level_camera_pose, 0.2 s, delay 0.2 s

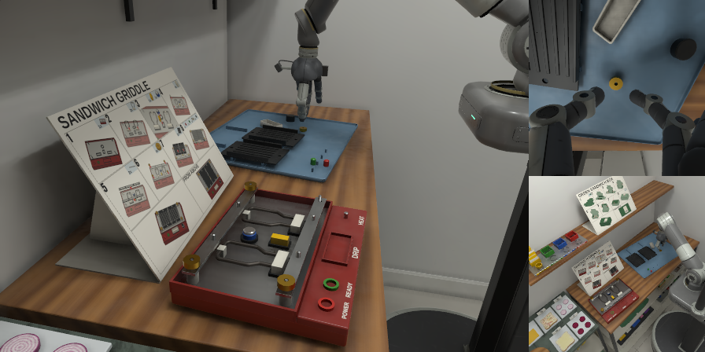R 141 368 1298, 0 100 0, 26 0 97, 35, tips 0 -30 176, 30 125 157, 0 29 178, -30 124 157. Base. Camera 1301, 1 42 91, 100 -3 0
R535592575500600500526500597035t500500500i500500500m500500500r500500500 B500500500

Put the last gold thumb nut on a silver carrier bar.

R535599574499600500527500596036r500499500
